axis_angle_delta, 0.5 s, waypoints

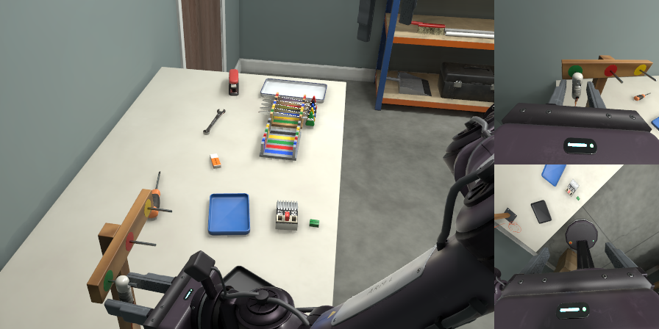R 373 48 1359, 0 0 -100, 0 -100 0, 110. L 348 606 1128, 89 41 -21, 43 -91 1, 39. Camera -90 779 1657, 61 -54 -58, -67 -75 0

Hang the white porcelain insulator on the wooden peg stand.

right position: 0.0 0.0 0.0; rotation: 0.82 -0.57 0.06 0.1
left position: 0.0 0.0 0.0; rotation: 0.69 -0.69 0.20 0.1; gripper: 0.0
